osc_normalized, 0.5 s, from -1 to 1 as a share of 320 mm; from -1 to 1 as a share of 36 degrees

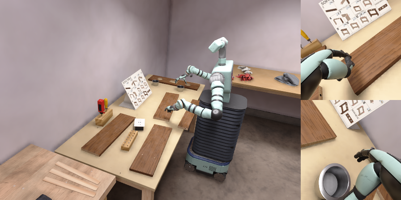R 470 -288 815, 0 0 -100, 94 34 0, 81, tips 13 -23 96, 18 101 96, 3 101 98. L 388 362 796, 7 -30 -95, -100 0 -7, 0, tips 27 -66 79, 24 -92 102, 5 -33 54. Base. Camera -30 1927 1787, 32 -82 -47, -92 -39 4

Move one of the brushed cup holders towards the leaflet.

[0.001, -0.002, -0.081, 0.000, 0.000, 0.000, -1.00, 0.000, 0.000, 0.000, 0.000, 0.000, 0.000, 0.000, 0.000, 0.000, 0.000, 0.000, 0.000, 0.000, 0.000, 0.000, 1.00, 0.000, 0.000, 0.000, 0.000, 0.000, 0.000, 0.000, 0.000, 0.000, 0.000, 0.000, 0.000]
